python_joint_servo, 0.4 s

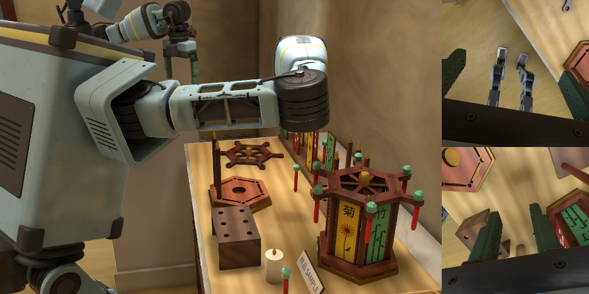R joints 128 69 -98 110 99 -96 5, 437 -376 270, -1 0 -100, 59 -81 0, 34. L joints 116 23 -74 92 -85 108 -109, 491 87 330, 0 0 -100, 0 -100 0, 110. Torso joints 451. Base. Camera -462 -937 683, 68 61 -40, 66 -75 -3
right.servo_j([2.238, 1.211, -1.714, 1.926, 1.720, -1.668, 0.088])
right.gripper.move(0.034)
left.servo_j([2.026, 0.394, -1.291, 1.603, -1.481, 1.877, -1.907])
left.gripper.move(0.110)
torso.move(0.451)
base.move(0.000, 0.000, 0.000)

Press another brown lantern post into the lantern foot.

right.servo_j([2.211, 1.192, -1.750, 1.595, 1.671, -1.647, -0.365])
